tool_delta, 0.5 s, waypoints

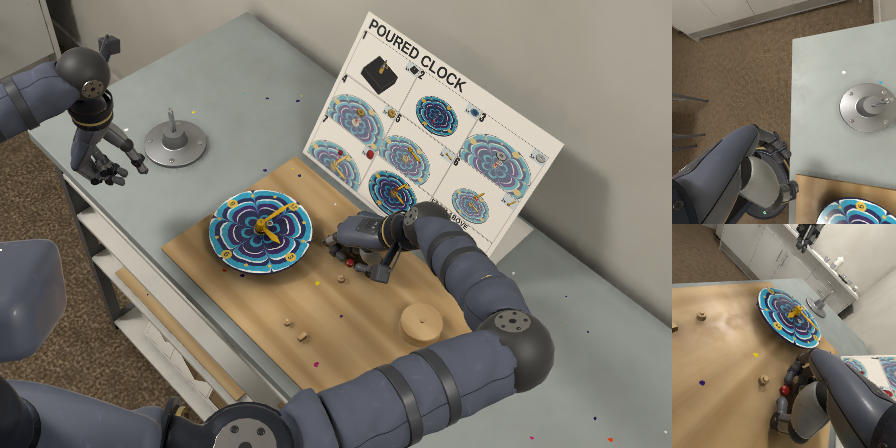R 96 1107 730, -3 100 2, -84 -4 54, 10, tips 18 29 106, 18 65 107, 6 43 74, -10 40 66, -21 39 60. L -276 965 805, 57 82 -8, 81 -58 -11, 32, tips 15 -23 124, 24 -70 125, 6 -70 125, -10 -41 66, -22 -39 60. Base. Camera 1112, 5 80 59, 100 -6 0

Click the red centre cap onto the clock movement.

R500500500500500500491t500506500i501492500m500501499r500500500l500500499 L500500500500500500501t500501500i500500500m500500500r500500499l501500499 B500500500
